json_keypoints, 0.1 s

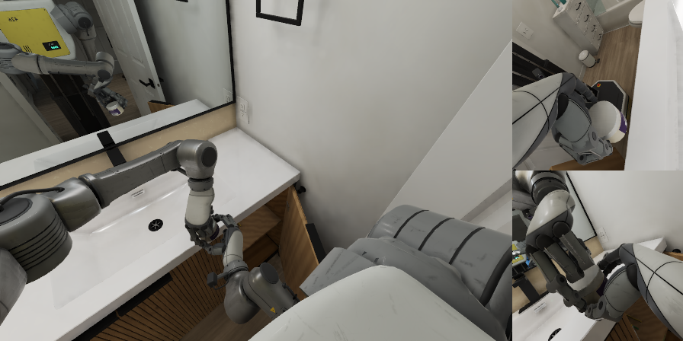R 468 -165 507, 90 25 -37, 36 -89 27, 61, tips 12 13 134, 26 90 136, 7 89 135, -11 47 60. L 473 -155 536, 7 -18 -98, 67 -72 18, 56, tips 11 -1 134, 16 -101 136, 7 -47 80, -11 -44 71. Camera 117 -55 1101, 54 -46 -70, -65 -76 0
{"right": {"points": [360.5, -194.8, 551.3, 453.4, -128.6, 496.4, 482.5, -200.6, 517.9], "thumb": [12.4, 12.7, 134.1], "index": [26.0, 90.4, 135.6], "middle": [7.4, 88.8, 134.6], "ring": [-11.1, 47.1, 60.3]}, "left": {"points": [465.0, -133.9, 654.0, 498.3, -183.1, 543.0, 447.5, -127.8, 529.5], "thumb": [10.5, -1.2, 133.7], "index": [16.2, -100.9, 135.5], "middle": [6.6, -46.7, 79.9], "ring": [-10.9, -43.7, 71.4]}}

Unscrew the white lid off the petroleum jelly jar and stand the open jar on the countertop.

{"right": {"points": [360.5, -195.0, 551.5, 456.1, -135.3, 498.7, 479.8, -194.1, 516.2], "thumb": [15.4, 52.9, 124.1], "index": [24.1, 69.8, 132.7], "middle": [6.0, 71.1, 130.8], "ring": [-11.1, 47.2, 60.4]}, "left": {"points": [464.5, -134.0, 654.0, 497.6, -183.1, 543.1, 447.7, -128.6, 529.5], "thumb": [10.5, -3.3, 133.7], "index": [16.3, -101.0, 135.5], "middle": [6.6, -46.7, 80.0], "ring": [-10.9, -43.7, 71.5]}}
